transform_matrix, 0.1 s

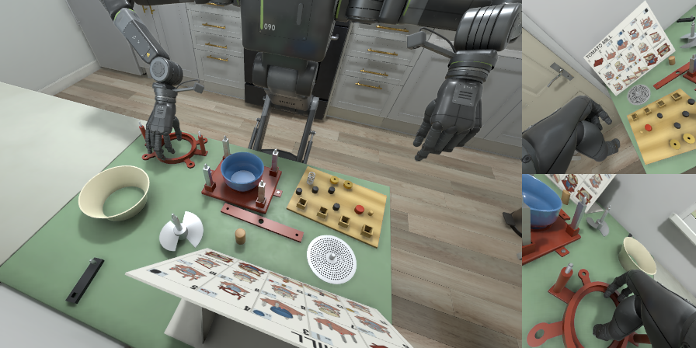R 422 -248 32, 0 0 -100, 99 13 0, 64, tips 15 5 125, 21 67 125, 4 100 126, -12 76 121, -29 107 100. L 415 401 234, 0 0 -100, -100 1 0, 17, tips 15 -24 124, 15 -70 126, 7 -43 74, -10 -40 66, -22 -39 60. Base. Camera 866 191 562, -62 -19 -76, -32 95 3
right matrix: -0.134 0.991 -0.001 0.422 0.991 0.134 0.004 -0.248 0.004 -0.001 -1.000 0.032; gripper: 0.064; thumb: 0.015 0.005 0.125; index: 0.021 0.067 0.125; middle: 0.004 0.100 0.126; ring: -0.012 0.076 0.121; little: -0.029 0.107 0.100
left matrix: -0.011 -1.000 0.001 0.415 -1.000 0.011 -0.001 0.401 0.001 -0.001 -1.000 0.234; gripper: 0.017; thumb: 0.015 -0.024 0.124; index: 0.015 -0.070 0.126; middle: 0.007 -0.043 0.074; ring: -0.010 -0.040 0.066; little: -0.022 -0.039 0.060
base: 0.000 0.000 0.000

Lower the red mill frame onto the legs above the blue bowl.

right gripper: 0.060; thumb: 0.015 0.007 0.125; index: 0.021 0.062 0.125; middle: 0.004 0.101 0.126; ring: -0.012 0.071 0.121; little: -0.028 0.106 0.101
left matrix: -0.011 -1.000 0.000 0.415 -1.000 0.011 -0.001 0.401 0.001 0.000 -1.000 0.234; thumb: 0.015 -0.024 0.125; index: 0.015 -0.069 0.126; middle: 0.006 -0.043 0.074; little: -0.021 -0.039 0.060
